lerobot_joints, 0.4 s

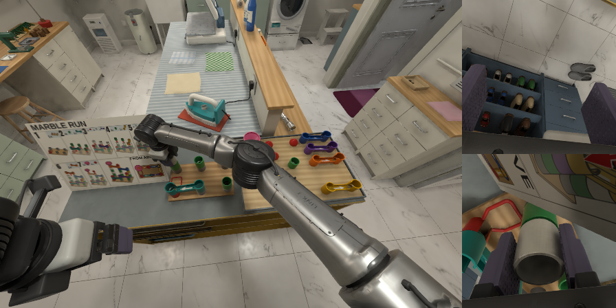R joints 77 -11 -79 45 72 -90 -8, 606 115 121, 0 0 -100, 89 -46 0, 39. L joints 107 55 -79 142 116 -97 89, 300 205 339, 0 0 -100, 0 -100 0, 94. Torso joints 401. Base. Head -18 57. Camera 226 -21 657, 51 -17 -84, -31 -95 0
{"right_j1.pos": 76.9, "right_j2.pos": -10.8, "right_j3.pos": -79.2, "right_j4.pos": 45.1, "right_j5.pos": 71.9, "right_j6.pos": -90.2, "right_j7.pos": -8.2, "right_grip.pos": 42, "left_j1.pos": 107.3, "left_j2.pos": 55.5, "left_j3.pos": -79.0, "left_j4.pos": 141.6, "left_j5.pos": 116.1, "left_j6.pos": -97.5, "left_j7.pos": 88.8, "left_grip.pos": 100, "t1.pos": 401.3, "forward.pos": 0.0, "left.pos": 0.0, "turn_left.pos": 0.0, "pan.pos": -17.9, "tilt.pos": 57.5}

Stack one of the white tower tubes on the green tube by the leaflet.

{"right_j1.pos": 76.5, "right_j2.pos": -11.0, "right_j3.pos": -79.3, "right_j4.pos": 44.5, "right_j5.pos": 71.6, "right_j6.pos": -89.8, "right_j7.pos": -8.5, "right_grip.pos": 31, "left_j1.pos": 107.3, "left_j2.pos": 55.5, "left_j3.pos": -79.0, "left_j4.pos": 141.6, "left_j5.pos": 116.2, "left_j6.pos": -97.5, "left_j7.pos": 88.8, "left_grip.pos": 100, "t1.pos": 401.2, "forward.pos": 0.0, "left.pos": -0.1, "turn_left.pos": 0.0, "pan.pos": -17.9, "tilt.pos": 57.5}
